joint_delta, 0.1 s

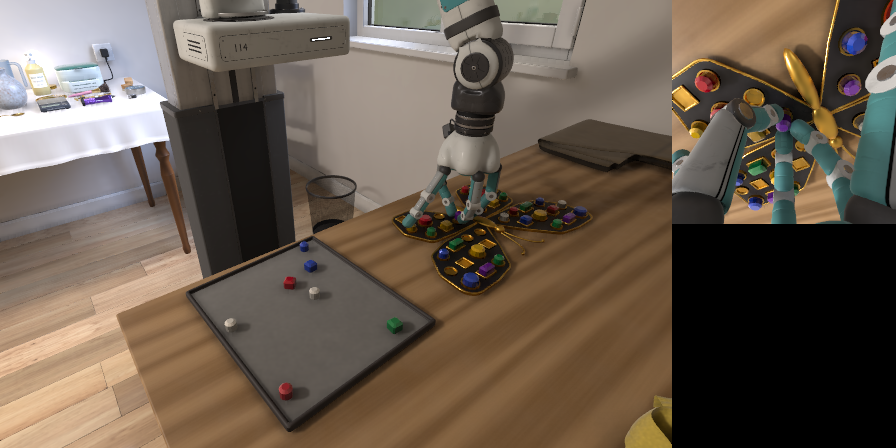R joints -18 51 102 0 27 12, 552 161 28, 0 0 -100, 99 10 0, 12, tips 0 -14 147, 110 -36 132, 8 11 147, -8 11 147, -105 -34 136. Torso joints 744. Camera 931 -385 385, -70 50 -52, 59 81 -2

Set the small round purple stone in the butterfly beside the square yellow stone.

R500507497500496500488t500502499i501500499m498498499r502498498l496499496
